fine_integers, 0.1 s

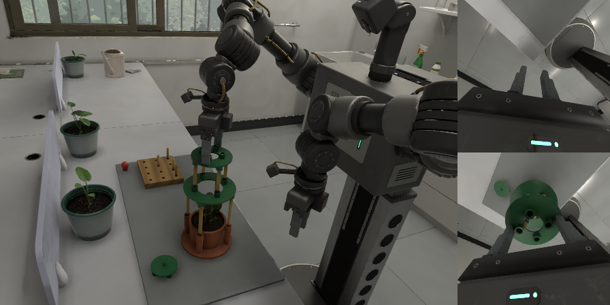R 521 -47 335, 0 0 -100, -64 -77 0, 86. L 390 200 247, 0 0 -100, -87 -50 0, 30. Base. Camera 814 666 773, -38 -78 -49, -92 39 8
52079,-4729,33476,-29545,10644,87,8553,39011,20028,24692,27208,-15682,-17,2982,0,0,0

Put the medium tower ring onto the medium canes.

52115,-4735,33426,-29520,10632,63,8809,39050,20037,24696,27209,-15683,-21,2982,8,0,-1
